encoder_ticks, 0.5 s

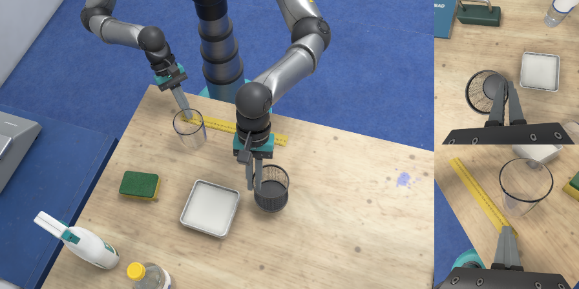R joints 40 24 -65 117 -145 77 26, 375 68 17, 35 42 -84, 75 -66 -1, 0. L joints 56 42 -36 77 -134 91 27, 560 329 109, 37 8 -92, 21 -98 0, 6. Torso joints 304. Camera 866 473 938, -40 -28 -87, -35 93 -13
2508,2325,1312,3375,401,2928,2343,0,2690,2526,1640,2922,529,3082,2355,6,304

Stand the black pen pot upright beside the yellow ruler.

2507,2324,1309,3369,401,2928,2342,0,2541,2597,1662,3274,545,3182,2599,0,304
